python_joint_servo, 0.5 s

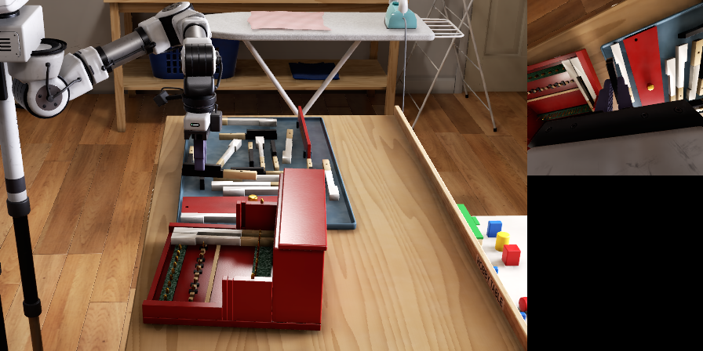R joints -30 109 81 115 69 91 -79, 605 -213 152, 0 1 -100, 13 99 1, 10. Torso joints 600. Base. Camera 654 -1842 843, 5 91 -40, 100 -5 1
arm.servo_j([-0.532, 1.897, 1.405, 2.014, 1.207, 1.583, -1.376])
arm.gripper.move(0.010)
torso.move(0.600)
base.move(0.000, 0.000, 0.000)

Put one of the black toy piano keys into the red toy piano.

arm.servo_j([-0.223, 1.902, 1.510, 1.769, 1.236, 1.562, -1.456])
arm.gripper.move(0.007)
torso.move(0.601)
